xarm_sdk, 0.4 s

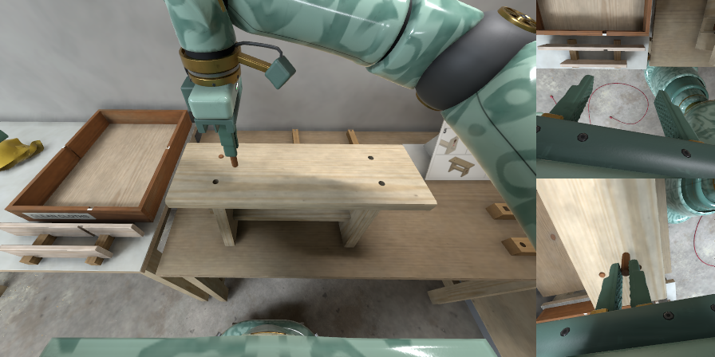R 414 66 1091, 1 -1 -100, -100 1 -1, 10. L 369 405 1161, 1 0 -100, -22 -97 0, 77. Base. Head 0 52. Camera 157 1 1327, 61 0 -79, 0 -100 0
right.set_servo_cartesian([413.8, 65.9, 1090.8, -179.7, -0.6, -90.7])
right.set_gripper_position(80)
left.set_servo_cartesian([368.8, 405.0, 1160.8, -180.0, -0.8, -12.9])
left.set_gripper_position(595)
base.move(0.0, 0.0, 0.0)
head.move(0.1, 52.0)

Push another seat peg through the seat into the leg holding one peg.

right.set_servo_cartesian([400.3, 95.1, 1075.6, -179.6, -0.2, -90.6])
right.set_gripper_position(0)
left.set_servo_cartesian([368.2, 404.5, 1161.2, -179.9, -0.9, -12.9])
